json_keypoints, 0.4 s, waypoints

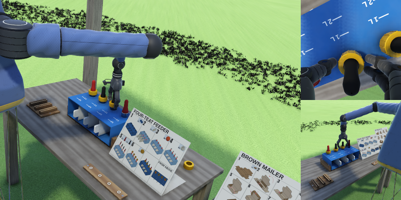R 780 -207 190, 0 1 -100, 62 78 0, 65, tips 0 -44 177, 15 43 178, -15 43 178. Base. Camera -664 -1280 1093, 79 45 -43, 55 -83 14
{"arm": {"points": [780.3, -208.0, 309.8, 753.8, -240.5, 189.6, 806.6, -174.3, 189.9], "thumb": [0.0, -44.4, 176.6], "index": [15.2, 42.5, 178.0], "middle": [-15.2, 43.0, 178.0]}, "base": [0.0, 0.0, 0.000]}

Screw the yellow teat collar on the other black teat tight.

{"arm": {"points": [781.6, -206.7, 310.6, 786.6, -249.0, 190.5, 776.1, -164.1, 190.6], "thumb": [0.0, -44.7, 176.6], "index": [15.2, 42.9, 178.0], "middle": [-15.2, 43.6, 178.1]}, "base": [0.0, -0.3, -0.001]}
